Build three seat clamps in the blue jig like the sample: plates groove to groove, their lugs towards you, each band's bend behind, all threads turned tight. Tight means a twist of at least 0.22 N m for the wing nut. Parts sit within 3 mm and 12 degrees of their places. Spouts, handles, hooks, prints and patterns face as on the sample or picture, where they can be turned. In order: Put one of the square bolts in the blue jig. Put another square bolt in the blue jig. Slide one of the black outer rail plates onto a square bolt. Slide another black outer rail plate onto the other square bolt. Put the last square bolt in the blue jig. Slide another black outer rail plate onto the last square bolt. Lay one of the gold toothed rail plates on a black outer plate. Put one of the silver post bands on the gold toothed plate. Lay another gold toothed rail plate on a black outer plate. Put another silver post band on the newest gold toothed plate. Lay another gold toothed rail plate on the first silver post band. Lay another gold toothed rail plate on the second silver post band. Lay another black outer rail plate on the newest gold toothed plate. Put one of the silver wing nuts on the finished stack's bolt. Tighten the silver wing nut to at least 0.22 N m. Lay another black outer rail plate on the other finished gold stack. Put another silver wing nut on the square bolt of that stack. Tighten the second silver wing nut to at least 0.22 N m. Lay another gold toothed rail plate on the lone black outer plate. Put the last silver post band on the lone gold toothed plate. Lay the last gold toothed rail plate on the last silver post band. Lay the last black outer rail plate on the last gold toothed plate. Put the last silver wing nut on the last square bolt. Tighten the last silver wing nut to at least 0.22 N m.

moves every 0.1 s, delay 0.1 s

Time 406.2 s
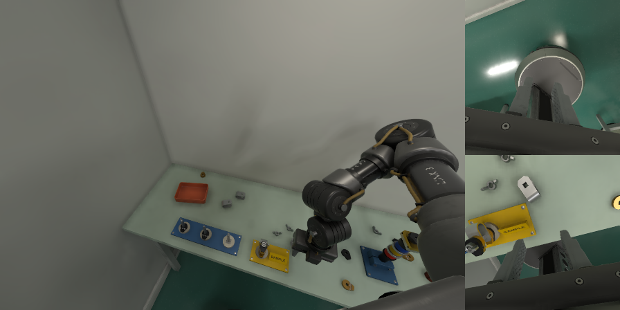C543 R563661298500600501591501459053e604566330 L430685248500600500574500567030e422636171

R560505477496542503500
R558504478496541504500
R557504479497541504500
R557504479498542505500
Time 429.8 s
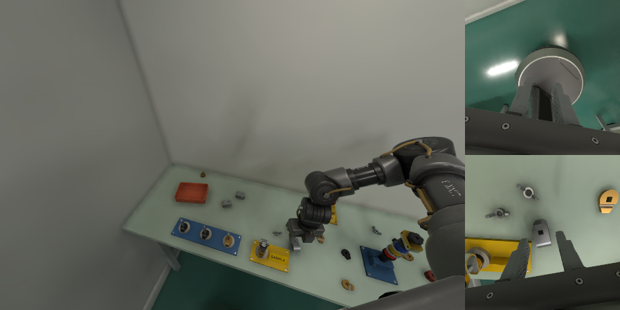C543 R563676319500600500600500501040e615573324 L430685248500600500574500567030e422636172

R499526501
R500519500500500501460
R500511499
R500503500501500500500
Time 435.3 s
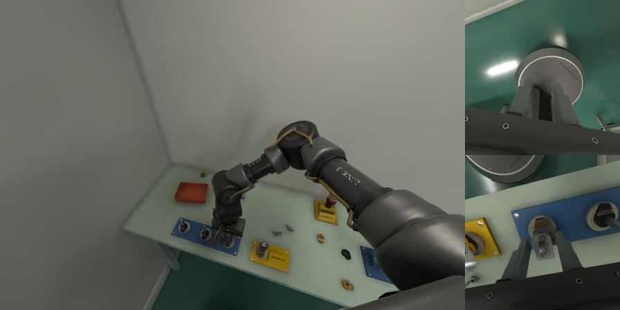C543 R497671322500600501404500529044e546569338 L430685248500600500574500567030e422636172

R513457496498521500500e517470506
R532470494497533501500e537481506
R551484491497543502500e560493505
R562496490497547503500e571503499
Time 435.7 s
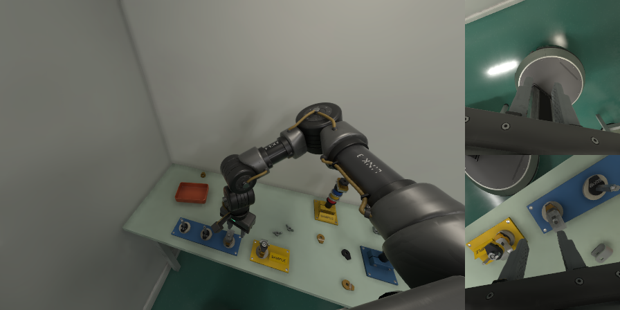C543 R511657319498600498428500570044e563560341 L430685248500600500574500567030e422636172

R564502489497549503500
R564506488498551504500
R564506488499551504500
R563505489500550504500
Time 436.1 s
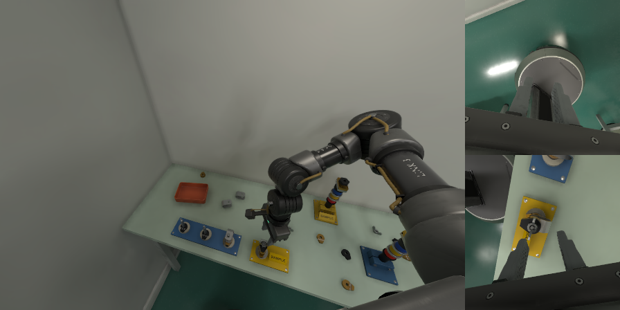C543 R535659315491600499487500599044e588564337 L430685248500600500574500567030e422636172

R564505490500550504500e576502458
R564505490501550503500
R564505490502550503500
R565505486503550503500
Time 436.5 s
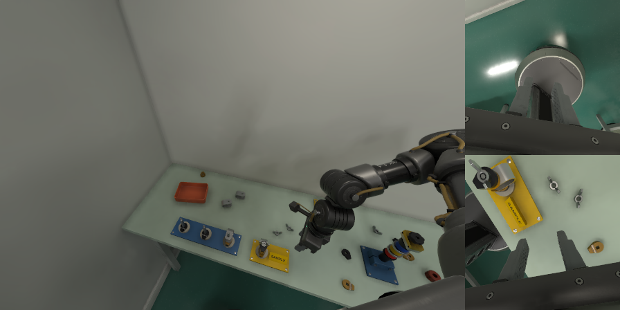C543 R562661310488599509559500581044e622565319 L430685248500600500574500567030e421636172

R565505481503550502500
R563505475504550501500
R559505470504550500500
R557504465504550500500
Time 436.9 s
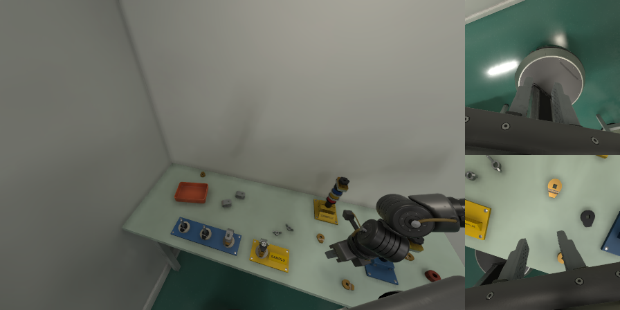C543 R594663300498598521600500507044e651563281 L430685248500600500574500567030e421636172

R557504463504550499500
R557504462504549498500e512478451
R557504463504549497500
R559504465503549497500
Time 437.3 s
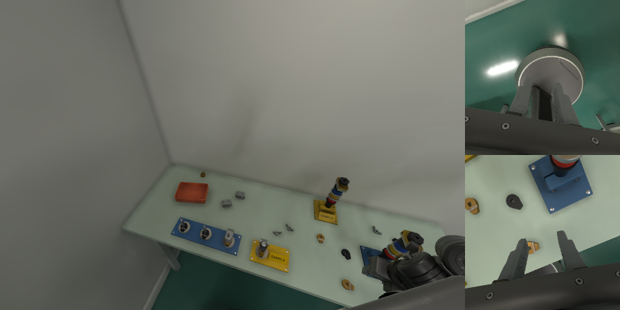C542 R619666283518596521576500436044e657555258 L430685248500600500574500567030e422636172

R560505468502549497500
R563505472502550496500
R565505476501551496500e500492490
R564505480500550496500e500498494
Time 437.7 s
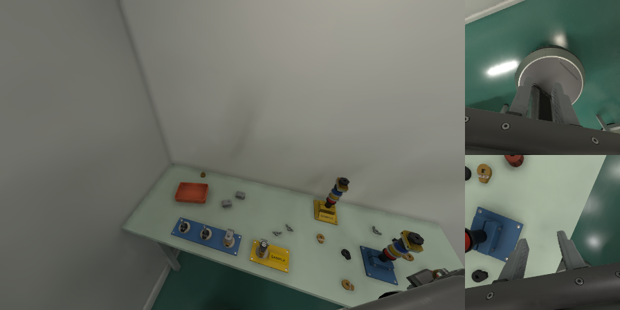C543 R643667272532594507521500402044e658549251 L430685248500600500574500567030e422636172

R565504481499550496500
R563504481498550496500
R562505482497550496500
R559507484496549497500
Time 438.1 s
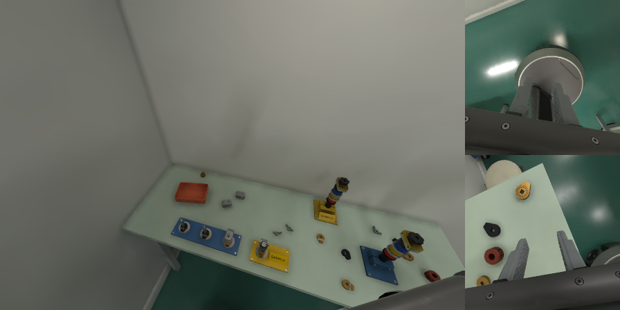C543 R676670262531592476439500421044e658550252 L430685248500600500574500567030e422636172

R554509485496546497500
R538514489497536498500
R522517495499524499500
R509511498499512499500
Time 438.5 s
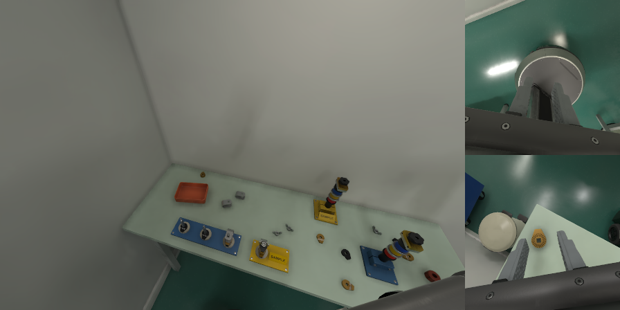C543 R692675257516590460407499463044e656557262 L429685248500600500574500567030e421636172

hold
R499500500
hold
R500502500
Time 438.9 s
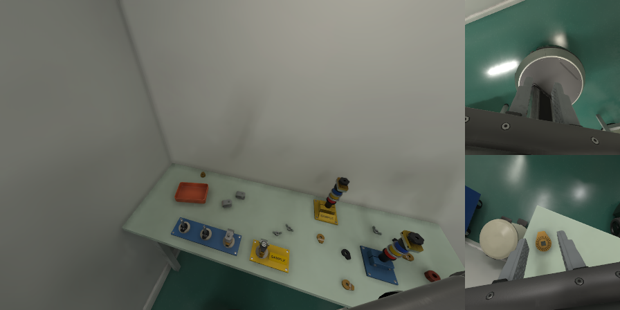C543 R694676257514590458405500469044e655561268 L430685248500600500574500567030e422636172

R501512502500501500500
R502521503500502500500
R501521502
R500515501500500500460
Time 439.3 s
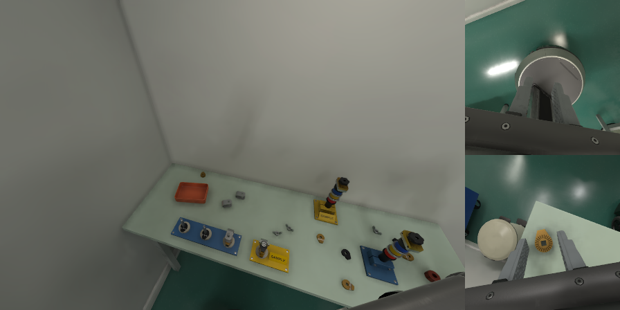C543 R694682257513590458404500470044e654566272 L430685248500600500574500567030e422636172

R500508500500500500460
R499503499500500500460
hold
R500500501501500500471
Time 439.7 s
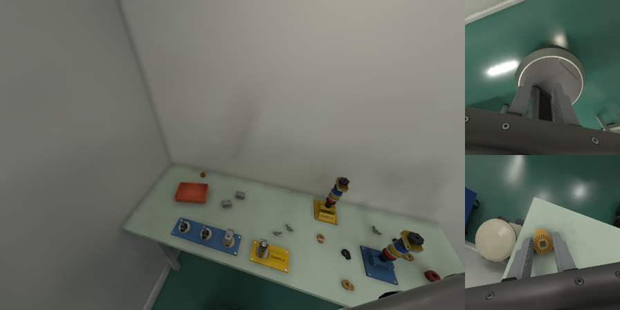C543 R694686257513590458404500470028e652570274 L430685248500600500574500567030e422636172

hold
R500500500
hold
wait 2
R498485501500493500500
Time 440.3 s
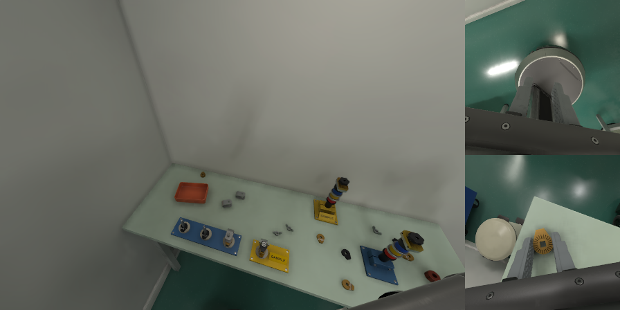C543 R694686258513590459404500470028e652570274 L430685248500600500574500567030e422636172

R493470503500485500500
R476468507500474500500
R458472514499463500500e508466467 Le500500501
R447481521499457500500
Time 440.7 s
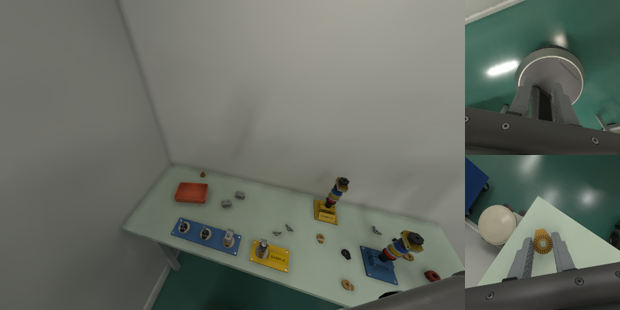C543 R687675260525590465418500443028e656558264 L430685248500600500574500567030e421636172

R442489524500455500500
R438494526500455500500
R437495524500455500500
R436495525500455501500
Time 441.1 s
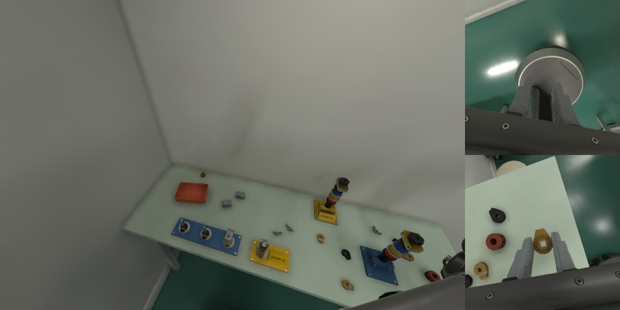C543 R662670270542590488472500404028e657552259 L430685248500600500574500567030e421636172

R436494525500455501500
R437495528500456500500
R439495529500457500500
R448495527500462500500
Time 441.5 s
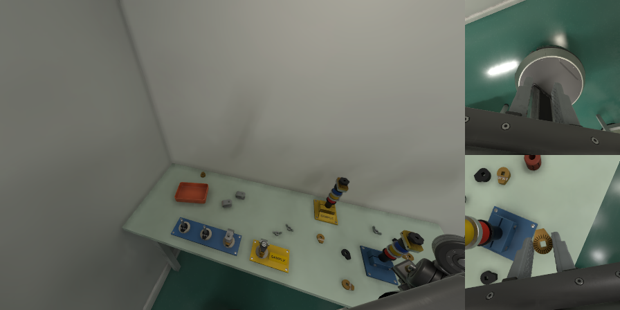C543 R634667282540590517539500408028e656558266 L430685248500600500574500567030e422636172

R456496524500469500500
R460496522500472501500e500504501
R460496523500472501500e500504499
R462494525501471500500e498508504
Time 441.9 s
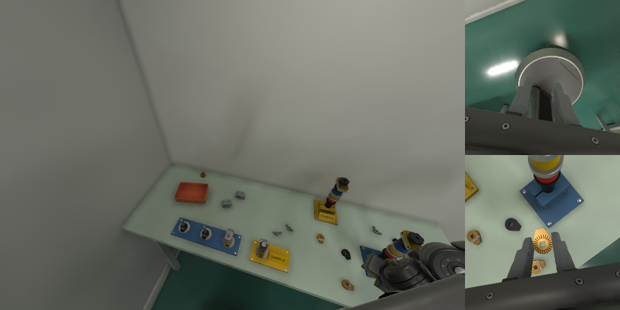C543 R614666291528590533577499437028e655563270 L430685248500600500574500567030e421636172

R461495526501471500500
R454494530501466501500
R443495531500460501500
R436494529500456500500
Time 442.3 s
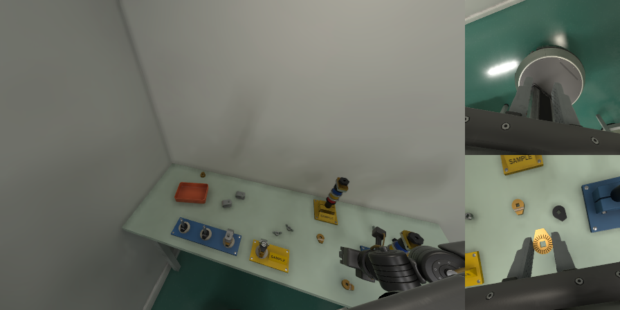C543 R594664303508590543598500481028e653567274 L430685248500600500574500567030e421636172

R434494524500455500500
R433494519500455500500e475510548
R431494515500455500500e467507555
R432494512499455500500e461503556
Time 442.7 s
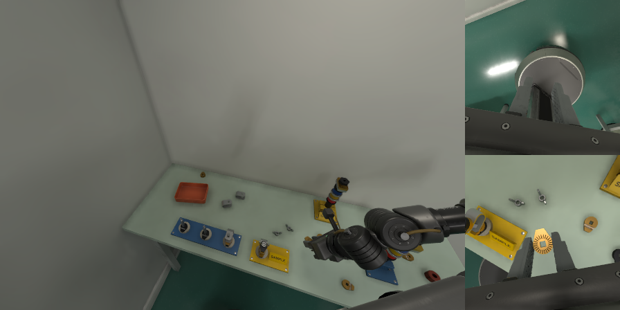C543 R565661313479590539588500548028e644573292 L430685248500600500574500567030e421636172

R432494511499455500500
R432494510500455500500
R433493509500456500500
R432493509500455500500e440492547
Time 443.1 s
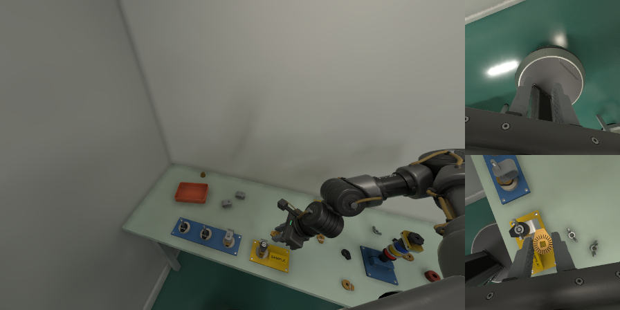C543 R535658317460590517537499593028e625575315 L430685248500600500574500567030e421636172

R434493509499455500500
R435493509499455500500
R437493508500456500500
R437494508500455500500
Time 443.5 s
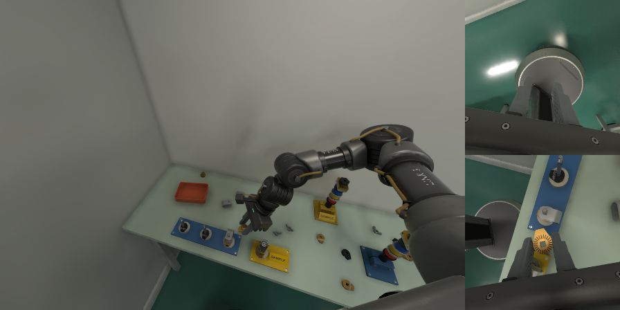C543 R503655322460590483462500592028e588570336 L430685248500600500574500567030e421636172

R437494509500455501500e409482516
R441500509500457501500
R447509509500459500500
R463517506501468500500
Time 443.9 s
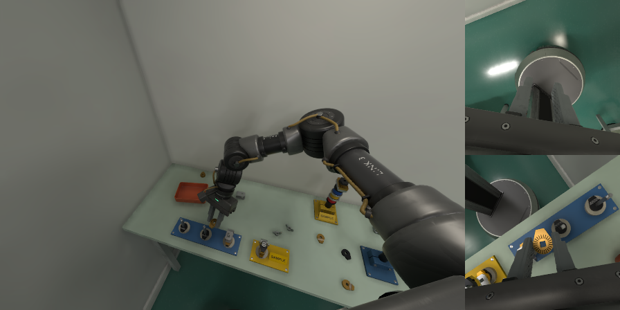C543 R480655325476590463417501555028e557564340 L430685248500600500574500567030e421636172

R481522504501478501500
R495519502501488501500
R501509501501495500500
hold
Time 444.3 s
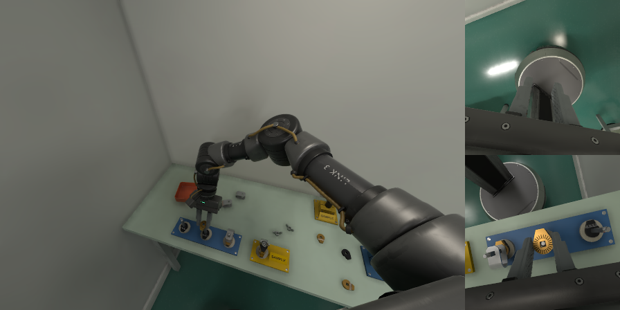C543 R472663327487590459404500529028e532566335 L430685248500600500574500567030e422636172

hold
R499500499
R500502499
R501504500499501500500
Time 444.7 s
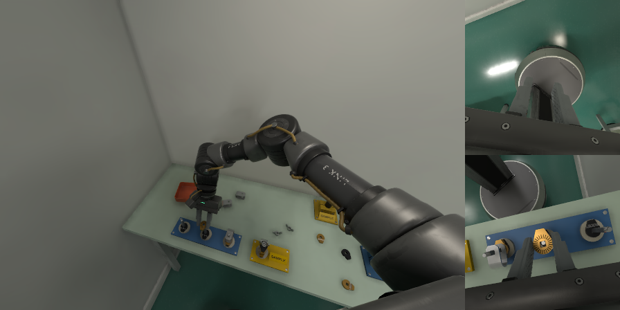C543 R472663327488590459404500529028e531566335 L430685248500600500574500567030e422636172

R501505500
R500506500
R500507500
R500510500
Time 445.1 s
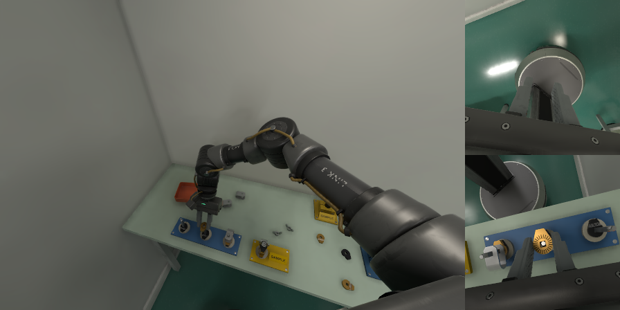C543 R472666327487590458404500529028e530568334 L430685248500600500574500567030e421636172

R500514500
R500518500
R500522500
R500522500
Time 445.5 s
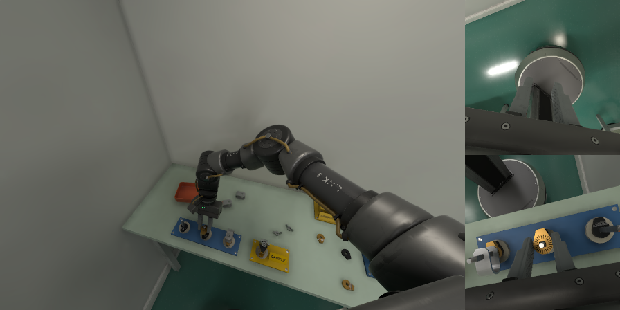C543 R472673327487590458404500529028e529572333 L430685248500600500574500567030e421636172

R500516500
R500509500
R500505500
R500503500
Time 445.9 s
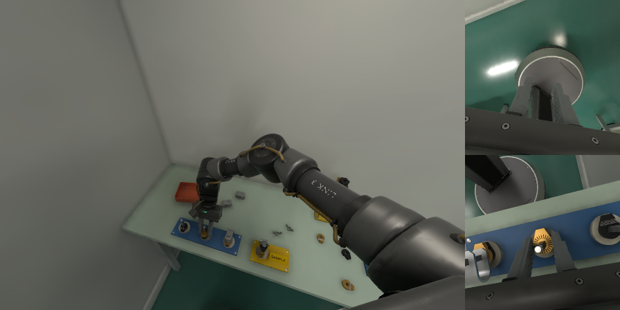C543 R472679327487590458404500529028e526577330 L430685248500600500574500567030e421636172

hold
hold
R500500500
hold
R501500500500500500515
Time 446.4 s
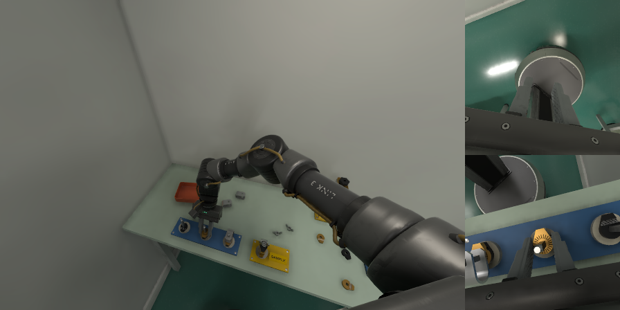C543 R472679327487590458404500529028e526578330 L430685248500600500574500567030e421636172

hold
hold
hold
R500498500
R500484500
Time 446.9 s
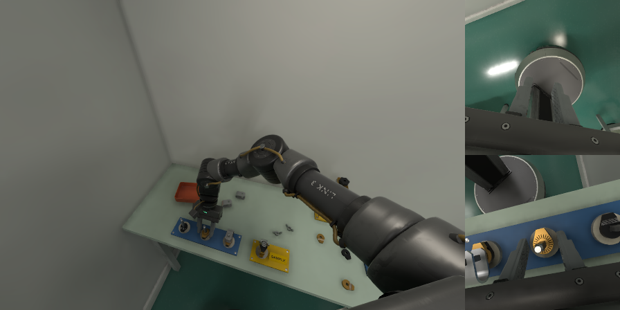C543 R472679327487590458404500529043e526578330 L430685248500600500574500567030e421636172

R500469500
R501461502501503500500
R505464507502508499497
R516477522505519498500
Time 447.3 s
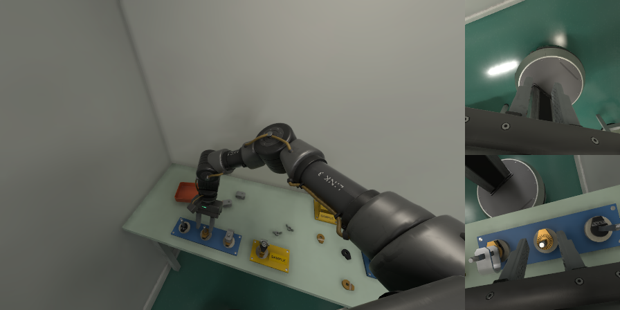C543 R472668327487590459405500531043e531570334 L430685248500600500574500567030e422636172

R527493537508531496500
R536503549509541493500
R541509553509545491500
R544511554508546489500
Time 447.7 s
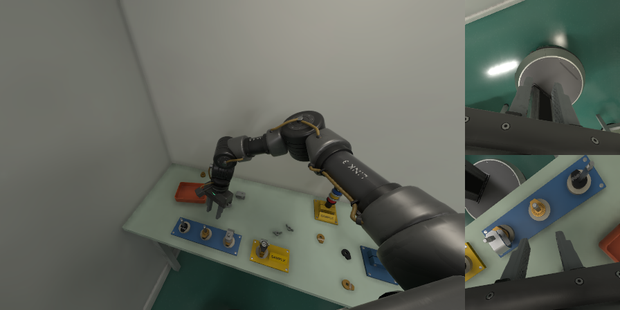C543 R485663345479596481433500575040e552567339 L430685248500600500574500567030e421636172

R544511553506546487500
R543512551503545487500
R541515547502543487500
R531519534501534489500
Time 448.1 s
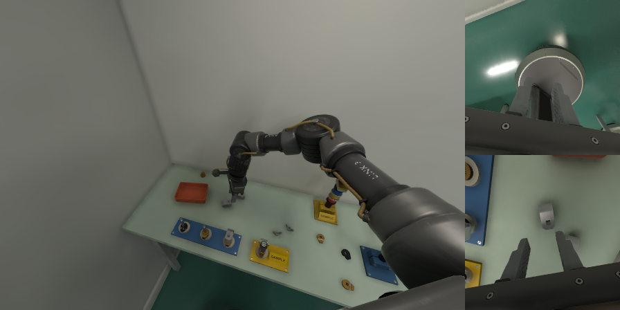C543 R502668365489599498488501599040e556569340 L430685248500600500574500567030e421636172

R518519518500522493500
R507513507500511496500
R501504502
hold
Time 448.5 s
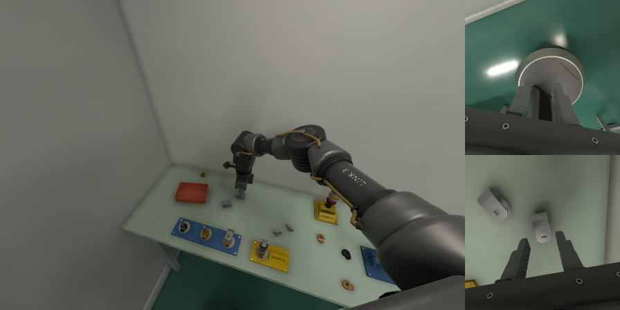C543 R511675375500600500526500597040e550575337 L430685248500600500574500567030e421636172

hold
R500515500
R500528501
R499527500500500500500
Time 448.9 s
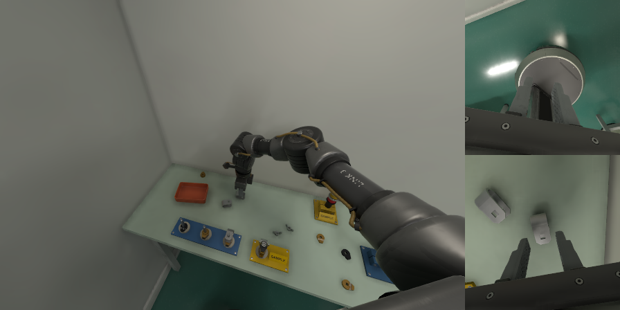C543 R511678376500600500526500597040e548577337 L430685248500600500574500567030e421636172

R499519500500500500461
R500510500500500500500
R500504500
hold
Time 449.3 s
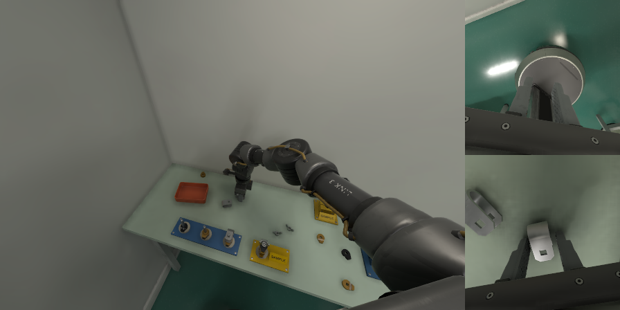C543 R512686376500600500526500597036e543584334 L430685248500600500574500567030e422636172

hold
hold
hold
hold
R499490498500504500500
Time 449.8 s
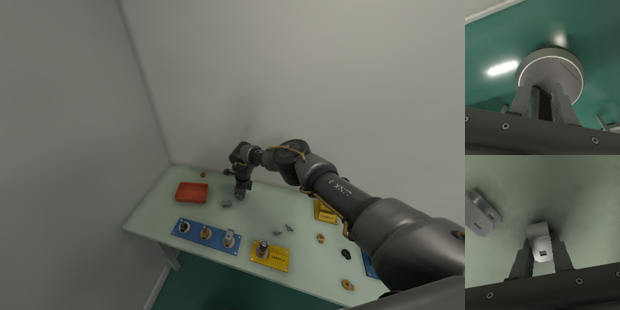C543 R511686376500600500526500597025e543584334 L430685248500600500574500567030e421636172

R496479494500510500500
R486474483500520500500
R476474470500530500500
R469476463500537500500
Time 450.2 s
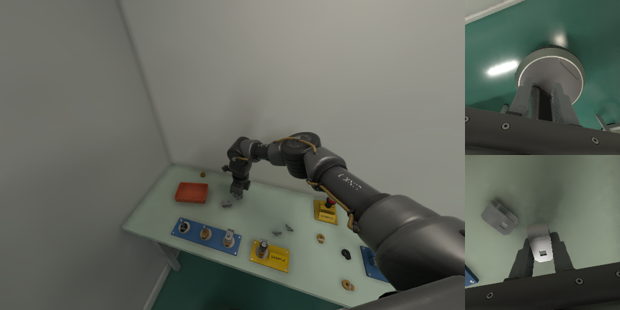C543 R507678370500600500547500588025e548580336 L430685248500600500574500567030e421636172

R465478459499540500500
R463480457499540500500e486494499
R464481457500540500500e478483500
R464480456500541500500e472478499
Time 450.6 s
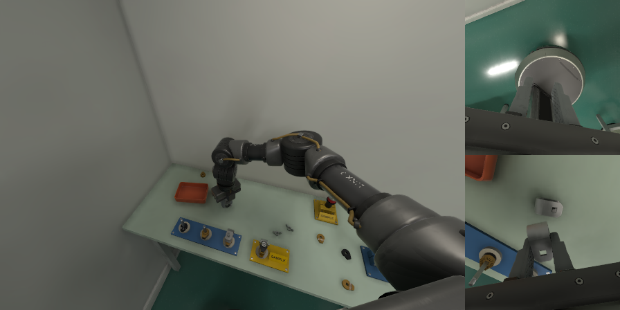C543 R492668352500600500588500547025e547578336 L430685248500600500574500567030e421636172

R465481456499540500500e468476497
R467485459499538500500e467479494 Le503501499
R471491464499534500500e469488492
R480502476499524500500e476496492
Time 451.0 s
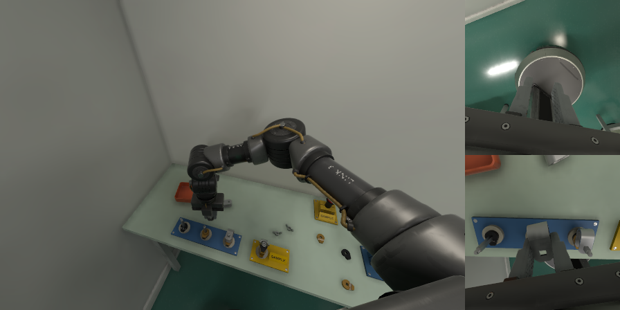C543 R477661334500600500600500491025e534569335 L430685248500600500574500567030e422636172

R490510488500514500500e486503494
R497508496500507501500
R500503499
hold
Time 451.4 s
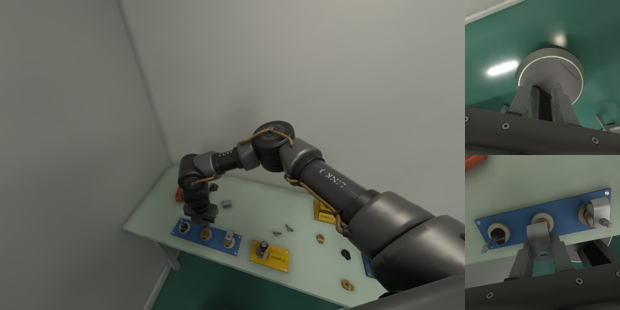C543 R473665328500600500596500472025e527569333 L430686248500600500574500567030e423636171

hold
R499501500
R499503500
R500505500
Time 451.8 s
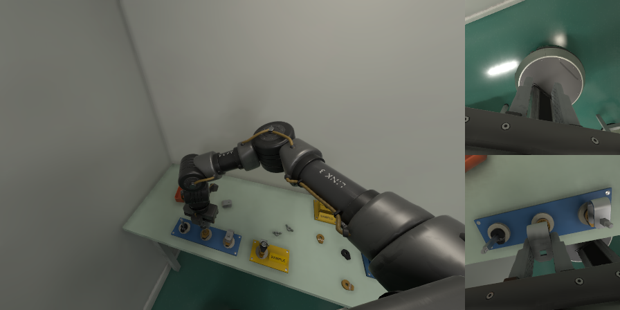C543 R473665328500600500596500472025e527569333 L430686248500600500574500567030e423636172

R501505501
R500507500
R500510500
R500512500
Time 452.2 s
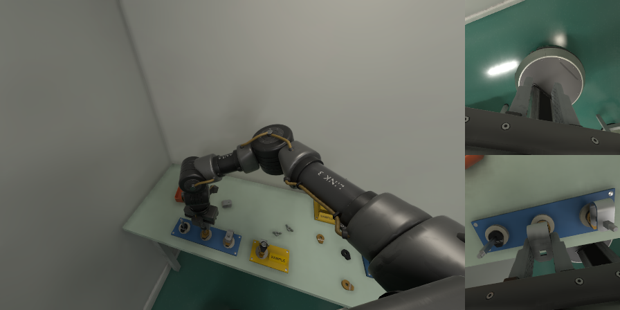C543 R473668328500600500596500472025e527571332 L430686248500600500574500567030e422636172

R500514500
R500514500
R500514500
R500513500
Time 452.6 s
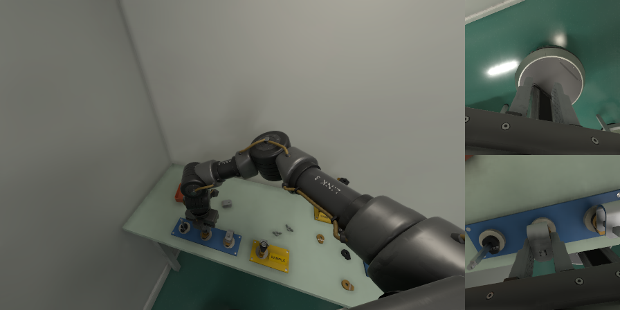C543 R473674329500600500596500472025e526575331 L430686248500600500574500567030e422636172

R500511500
R500508499
R500505499
hold
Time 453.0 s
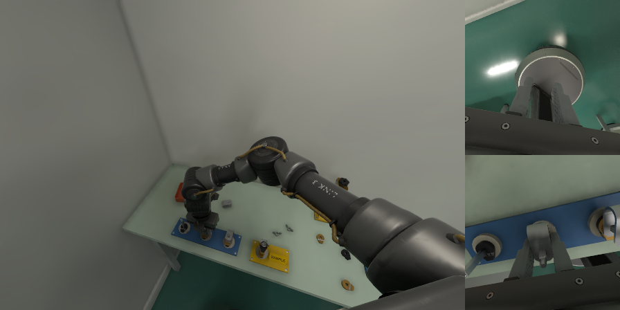C543 R473679328500600500596500472025e525579330 L430686248500600500574500567030e422636171

hold
hold
R500500500500500500513
hold
hold
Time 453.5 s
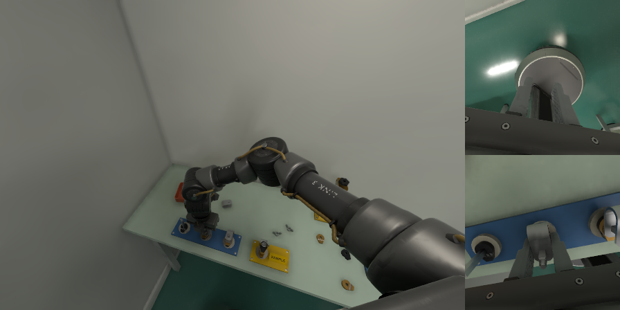C543 R473679328500600500596500472025e525579329 L430686248500600500574500567030e422636172

hold
R500492500
R500477500
R502462500500503500506
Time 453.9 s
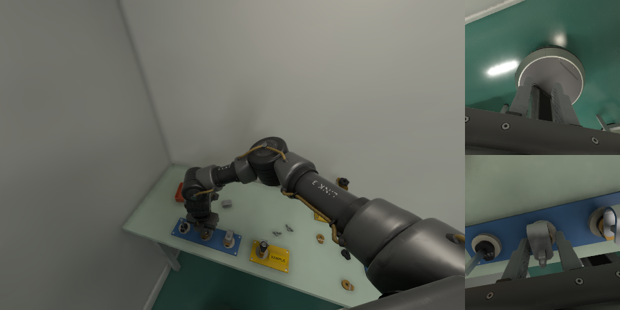C543 R473678328500600500596500472038e526578330 L430686248500600500574500567030e423636172

R505450498500508499500e510464511
R515450495500513499500e514458512
R529462490500516500500e525466513
R543479486499519500500e536475513
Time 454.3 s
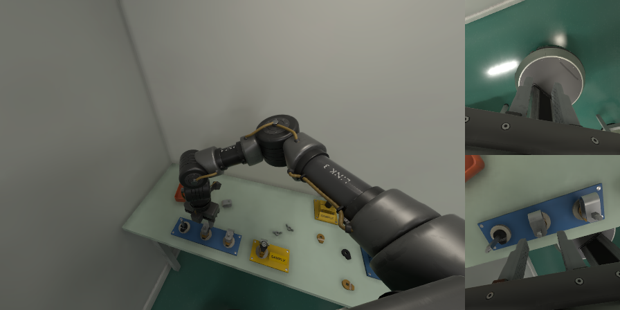C543 R476658327500600500592500461044e530564334 L430685248500600500574500567030e422636172

R555495482499521500500e543489512
R560504480499522500500e546502509
R560508479499522499500 Le501499500
R560509479499522499500
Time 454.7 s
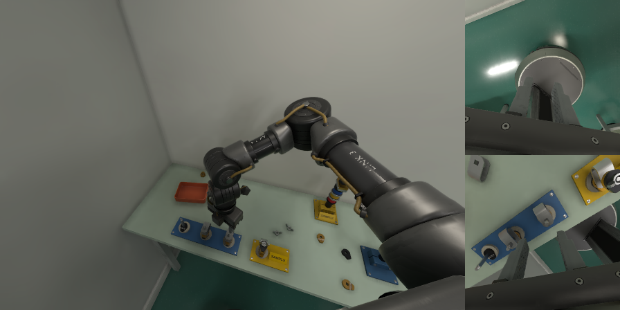C543 R497653320499600500576501435044e548558340 L430686248500600500574500567030e422636172

R559509479499521500500
R559508480500522500500
R560509480500522499500e549509495
R559508479499521499500e550508491
